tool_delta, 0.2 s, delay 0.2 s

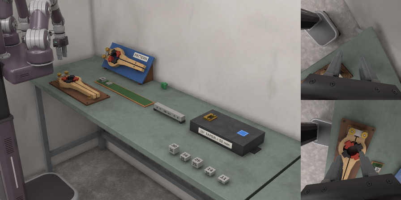R -551 763 2170, 1 100 0, 36 -1 93, 44. L -779 772 2258, 0 100 -1, 4 1 100, 44. Base. Camera 961, 0 44 90, 100 0 0

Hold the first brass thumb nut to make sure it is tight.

R499498499501500500500 L500501500500500500500 B500500500
